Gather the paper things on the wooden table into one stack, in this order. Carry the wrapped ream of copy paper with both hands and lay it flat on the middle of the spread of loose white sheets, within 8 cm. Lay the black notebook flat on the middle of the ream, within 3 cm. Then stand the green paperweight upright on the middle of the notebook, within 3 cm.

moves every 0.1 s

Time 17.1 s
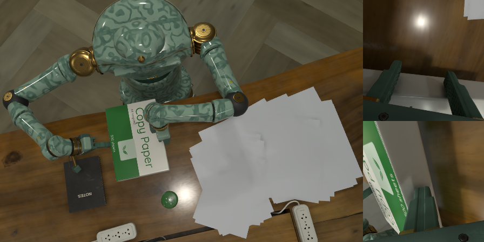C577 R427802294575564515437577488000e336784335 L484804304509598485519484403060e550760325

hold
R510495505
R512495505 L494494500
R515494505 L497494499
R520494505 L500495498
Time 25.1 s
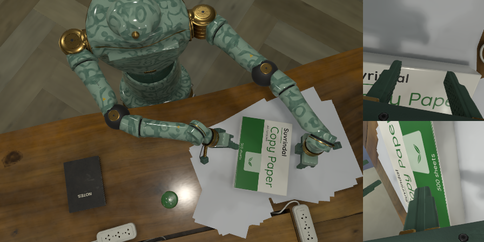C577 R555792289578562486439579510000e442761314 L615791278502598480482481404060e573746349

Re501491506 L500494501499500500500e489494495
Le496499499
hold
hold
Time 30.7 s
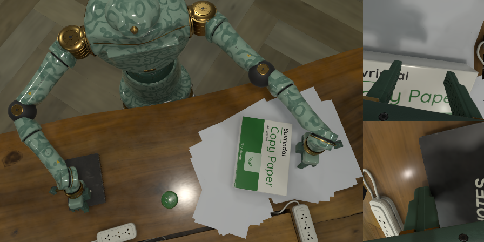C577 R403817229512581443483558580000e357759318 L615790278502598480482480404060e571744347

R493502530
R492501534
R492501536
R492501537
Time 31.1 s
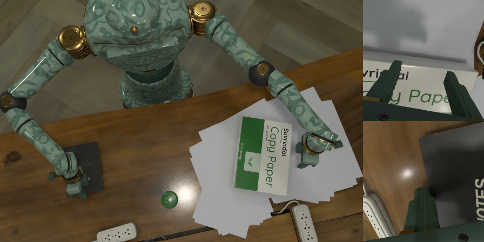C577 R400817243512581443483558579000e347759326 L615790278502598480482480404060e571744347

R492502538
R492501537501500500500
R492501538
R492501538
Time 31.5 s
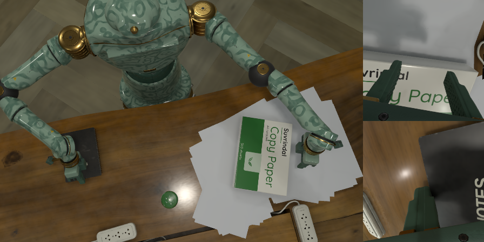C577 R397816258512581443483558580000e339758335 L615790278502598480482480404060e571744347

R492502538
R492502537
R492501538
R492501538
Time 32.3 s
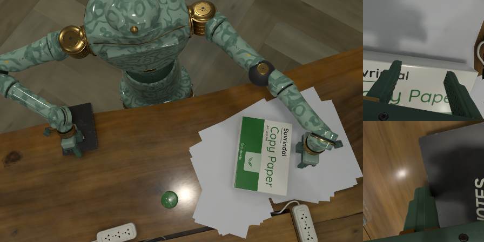C577 R392817285512581443483558580000e328756356 L615790279502598480482480404060e571744347

R497502510
hold
hold
hold
R500496500
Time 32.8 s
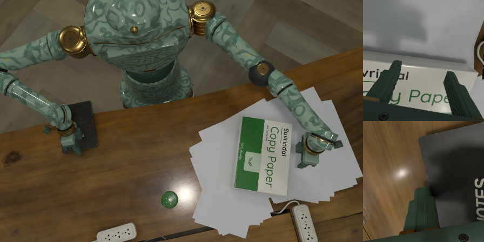C577 R391817286512581443483558580000e327755358 L615790279502598480482480404060e571744347

R499492499
R496485497498500499500
R491482496495499498500
R480485497491499497500
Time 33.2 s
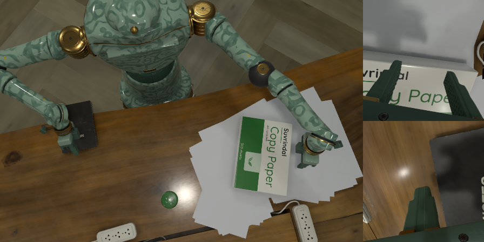C577 R389812285513580441484560578000e326754361 L615790278502598480482480404060e571744347

R469490501487498497500
R460494511485498496500
R456496521485498496500
R458497530486498496500e504492574
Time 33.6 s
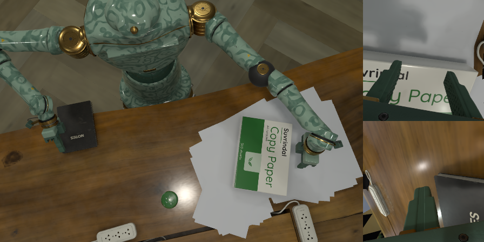C577 R374809289518566427485575564000e324749385 L615790278502598480482480404060e571744347

R463497536488498496500e511499574
R469497542489498496500e518500572
R474497547490498497500e523491564 Le500500500
R481497550490499497500
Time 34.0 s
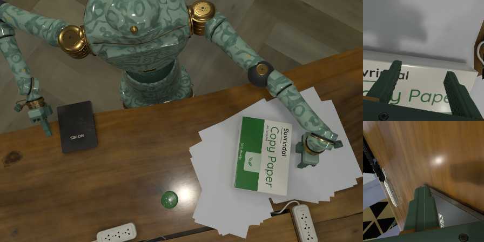C577 R360808306523552418487585551000e331748414 L615790279502598480482480404060e570744347

R487497552491499497500
R494498552491498497500e525465529
R500498553491498497500e521462517
R508497553490498497500e515463504
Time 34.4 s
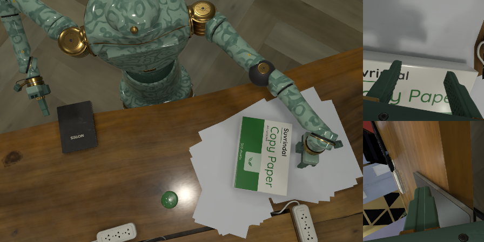C577 R357807328526540412490592539000e342735428 L615790279502598480482480404060e571744347

R513497549490498497500e507467494
R510498531e496476480
R505500511498499499500e486482469
R501501501e482486462
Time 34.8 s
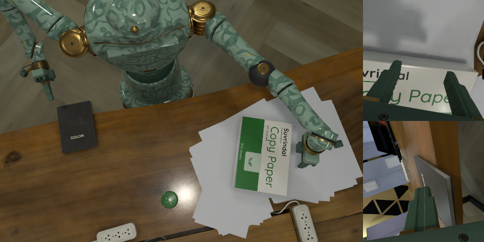C577 R361805341528531409492595530000e342724422 L615790279502598479482480404060e571744347

Re484488460
Re486490460
Re487493459
Re488495460
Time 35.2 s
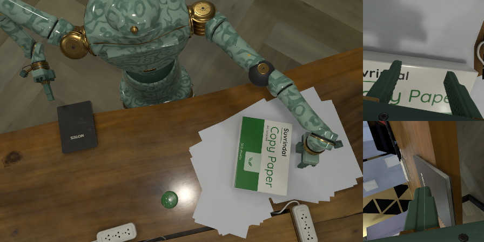C577 R361806341529531409492595530000e336719406 L615790279502598480482480404060e571744347

Re490498461 Le500500500
Re492499460
Re494501461
Re495503463
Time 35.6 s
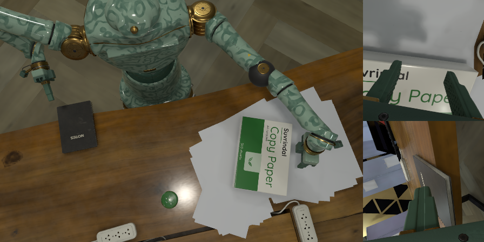C577 R361806341529531409492595530000e332718389 L615790278502598480482480404060e571744348

Re496505465
Re497507467
R499500501499500501500e498508468
Re499509469
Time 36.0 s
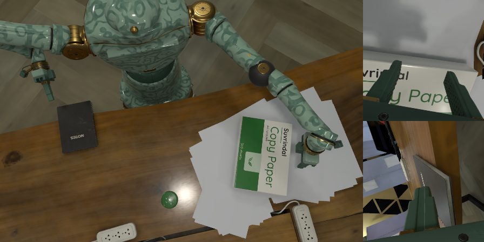C577 R361806341529531409492595530000e331720375 L615790279502598480482480404060e571744348

R500499500e500509472
Re501509473
R503500503499501499540e499514476
R512501515495500498540e492530489
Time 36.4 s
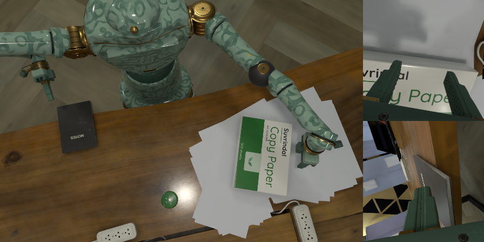C577 R361806341529530409492595529012e331724364 L615790279502598480482480404060e570744347

R522504524490499497540
R525511519488499497515
R525517507488499496500
R523521497489499496500
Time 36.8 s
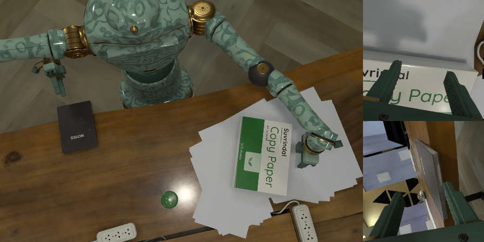C577 R371810348530515406496599514055e325745366 L615790279502598480482480404060e570744347

R520521493490500497500
R514516494493500498500
R510511496496500498500
R505505499498500499500
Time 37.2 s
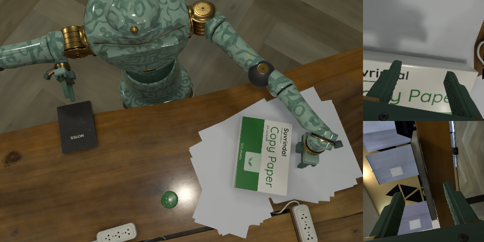C577 R377817346531503405500600503055e325760368 L615790279502598480482480404060e570744347

hold
hold
R499500500
hold
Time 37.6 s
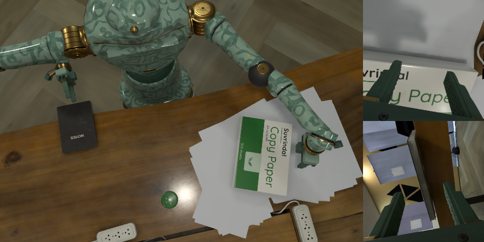C577 R378818345530502405500600502055e325761369 L615790279502598480482480404060e570744347

R500500499
R502500494
R504500488
R506500482
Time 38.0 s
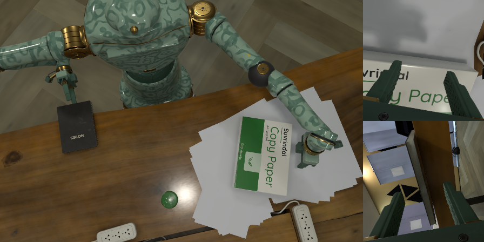C577 R379818342530502405500600502055e325760368 L615790279502598480482480404060e570744347

R507500479
R507500478
R506500481
R505500485
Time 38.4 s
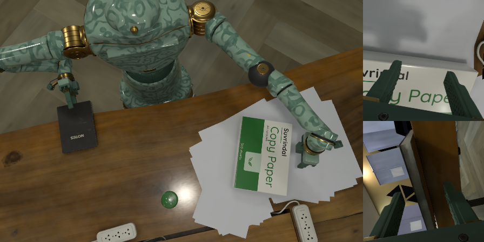C577 R381818333530502405500600502055e325759367 L615790278502598480482480404060e570744347

R503500490
R501500495
hold
R500499500
R500499500500500500460
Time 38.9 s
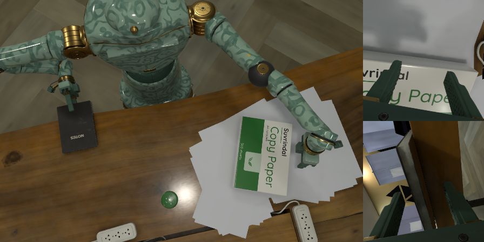C577 R382818331530502405500600502055e325759367 L615790279502598480482480404060e570744347

R500499500500500500460
R500500501500500500460
R500500501500500500485
hold
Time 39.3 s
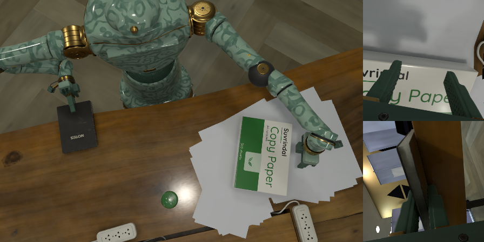C577 R382818331530501405500600501013e325759367 L615790279502598479482480404060e570744347

hold
hold
hold
R500500501
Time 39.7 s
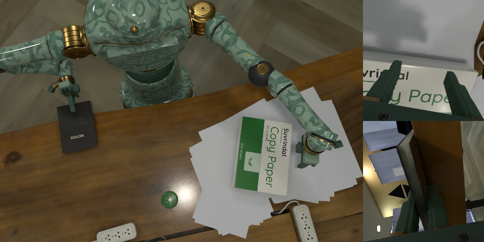C577 R382818331530500405500600500013e325760367 L615790279502598480482480404060e570744347

R499496501
R498491501
R495484500
R493478500500500500500
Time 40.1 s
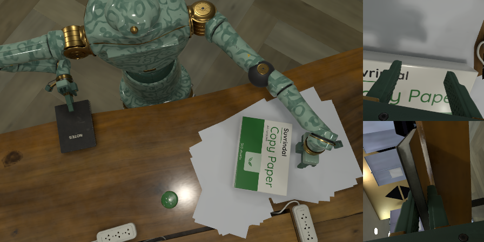C577 R381814331530504405500600504013e325754367 L615790278502598480482480404060e570744347

R493478500
R495483501
R497490500
R499496500
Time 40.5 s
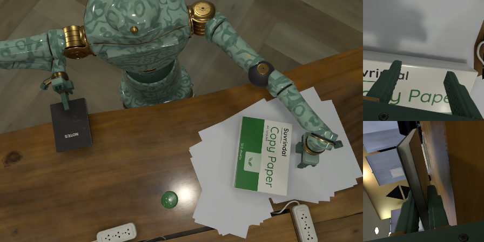C577 R379808331531504405499600504013e325746366 L615790278502598480482480404060e570744347

hold
hold
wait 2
R500499501498500499500
R500500501
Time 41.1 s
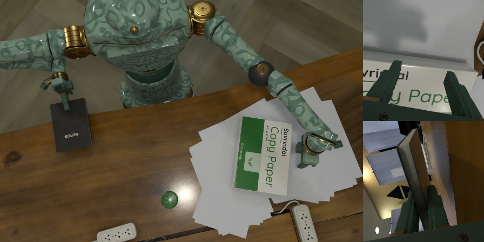C577 R379808331531503405500600503013e325747366 L615790278502598480482480404060e570744347

hold
hold
R499498500499500500500
R495495499
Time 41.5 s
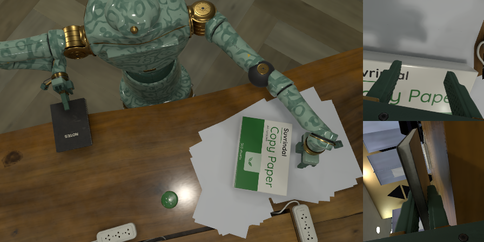C577 R379808331531503405500600503013e325747366 L615790278502598480482480404060e570744347

R491492498
R486487494
R484484488499499500500
R489484479499497500500
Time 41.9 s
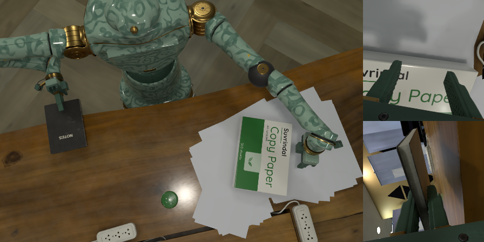C577 R374804328532503405500600503013e327738366 L615790278502598480482480404060e570744347

R497487472499495500500
R509491465499494500500
R520494462498494500500
R529496461498494499500
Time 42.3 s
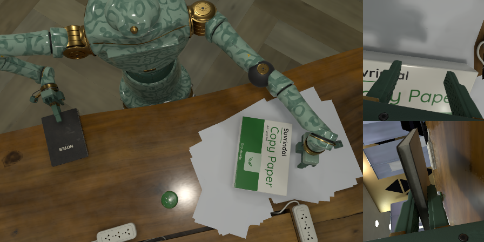C577 R377801314539504408499600503013e328731365 L615790278502598480482480404060e570744347

R533497462499494499500
R535497464499494500500
R537497466499495500500
R539497470499496499500
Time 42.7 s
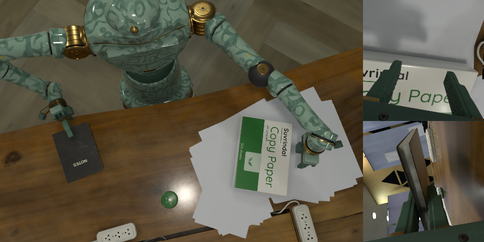C577 R391800299547504412498600504013e327738363 L615790278502598480482480404060e570744347

R543497474499495499500
R547496479499495499500
R549496483498495500500
R550497487498496500500
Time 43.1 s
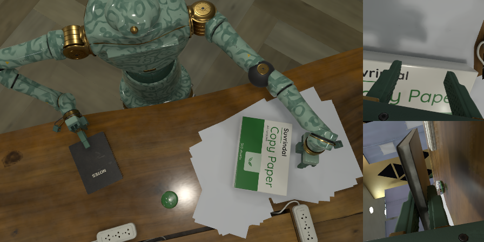C577 R409799289552505415497600504013e326756361 L615790278502598480482480404060e570744347

R551497489499496499500
R553496492499495499500
R554495496499494499500
R554496502499493499500e526543477
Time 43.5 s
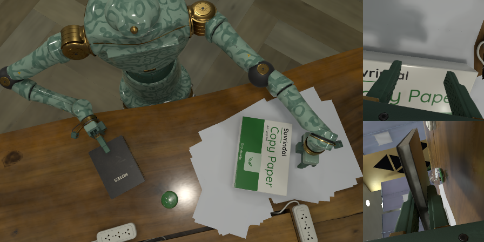C577 R430799285557505418497600504013e333779356 L615790278502598480482480404060e570744347

R553495507499493499500e528531471
R553495512499493499500e529522467
R554495516499492499500e531515464
R552495520499491500500e531508464
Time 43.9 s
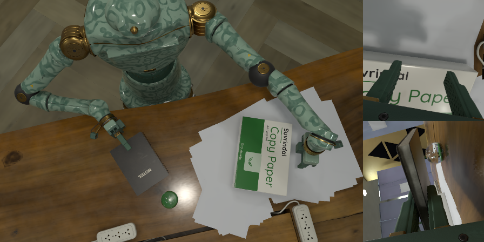C577 R451798288564505424497600504013e345789343 L615790278502598480482480404060e571744347

R550494522499490500500e532503464
R549494524499488500500e532498464
R548495524500487500500e534492464
R548494520500487500500e537486463
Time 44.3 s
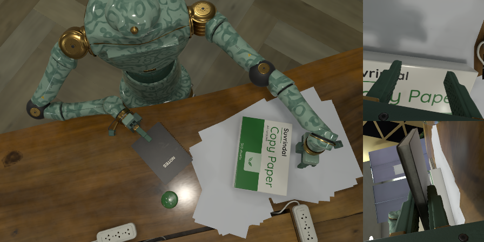C577 R469797296574506433496600503013e358789327 L615790278502598480482480404060e571744348

R548494513500488500500e540480464
R550494505500488499500e543474464
R551495499500488499500e545468467
R550495495499488500500e546466471 Le501500500
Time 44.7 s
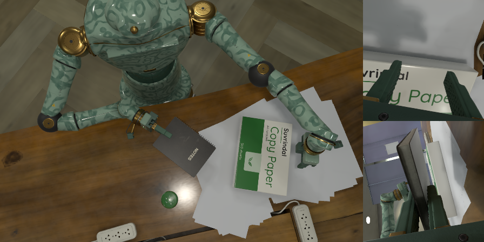C577 R493795300586507449495600504013e376778312 L615790278502598480482480404060e570744347

R550495492499489500500e544474479
R551495491500489500500e542484487
R550494492500489500500e539492492
R550494492500488499500
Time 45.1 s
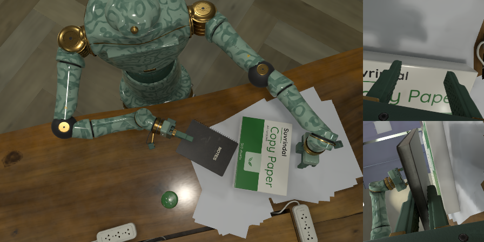C577 R514794296593508464493600503013e394769306 L615790278502598479482480404060e570744347

R550494492500489499500
R550494492500489499500
R550493493500488499500
R547496493500489499500
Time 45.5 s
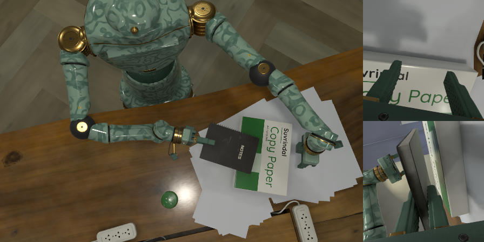C577 R535792293598508482492600502013e411771306 L615790278502598480482480404060e571744348

R544498493500491499500
R539504493500494499500
R532510493501496499500
R522515494501498499500
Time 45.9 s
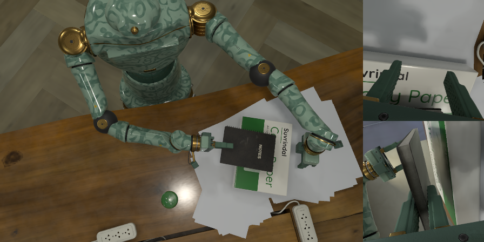C577 R552794290599509494491600501013e428784315 L615790278502598480482480404060e571744348

R515517496
R509515498
R505512500
R501508500
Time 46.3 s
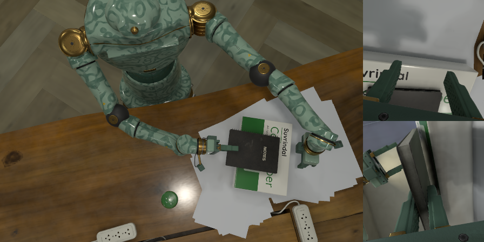C577 R557800288599508494492600502013e437790322 L615790278502598480482480404060e571744348

R500506501
R500504500
hold
hold
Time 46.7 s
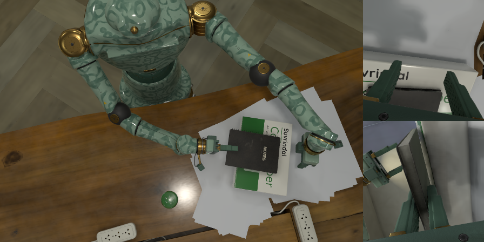C577 R557801288600506493495600503013e437792324 L615790279502598480482480404060e571744348

hold
R500499500499500500500e500499501
hold
hold
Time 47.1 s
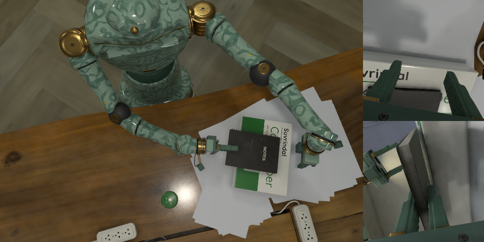C577 R557801288600506493494600501013e437793324 L615790278502598480482480404060e571744348

hold
R499499501
Re500498499
R500499501502500500510
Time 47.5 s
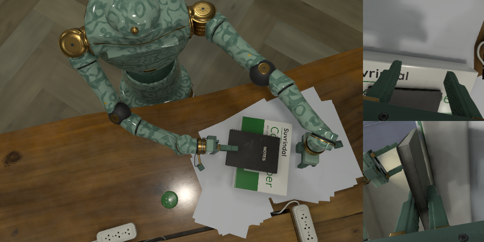C577 R557801288600506493494600502013e437793324 L615790278502598480482480404060e571744348

R500499500501500500509
R499499500501500500515
R499499501
Re499497498
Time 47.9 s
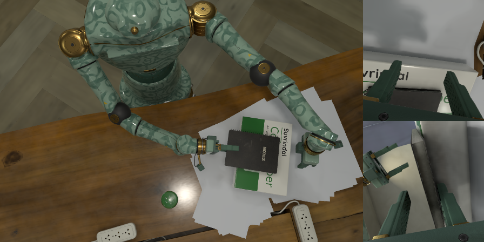C577 R557801288600506493494600503038e437793324 L615790278502598480482480404060e571744348

R500499501e500497499
R500499500500500500517e501499500
Re500500500
hold
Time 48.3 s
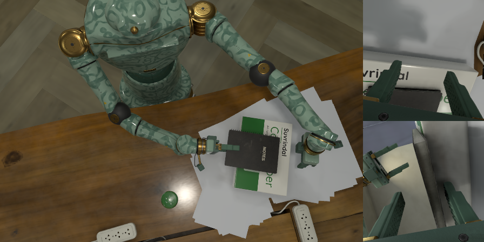C577 R557801288600506493494600503055e437793324 L615790278502598480482480404060e571744348

R498502501499500501500
R496504500499499503500
R488503500
R479500501
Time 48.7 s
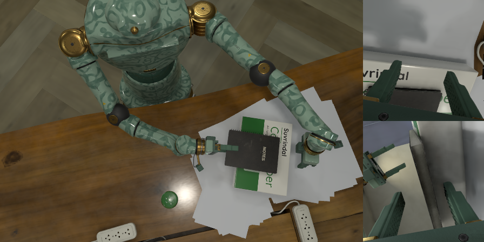C577 R555802288599509494492600502055e435792322 L615790278502598480482480404060e571744348

R472499503e466506489
R470497503500500501460e465502487
R477498503500501504460e471486482
R485498503500501507460e480463474
